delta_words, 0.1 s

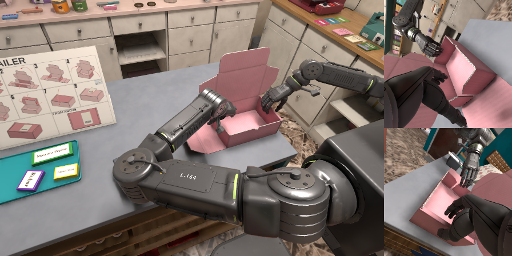R 359 605 648, -1 100 0, -97 -1 -26, 32, tips 13 17 104, 18 61 105, 4 62 105, -11 62 102, -24 64 91. L 141 593 580, -17 92 35, -88 2 -47, 81, tips 13 11 103, 18 -89 104, 3 -90 105, -10 -90 102, -23 -85 87. Base. Camera 685, 4 75 66, 100 -5 0

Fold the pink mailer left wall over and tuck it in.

R left 39 up 15 near 15 cw 2 tipright 1 close 1t500499500i500499500m500499500r500500500l500500500 L left 40 up 11 near 59 tipnear 8 ccw 9 tipright 4t499499500i500500500m500500500r500500500l499498498 B500500500
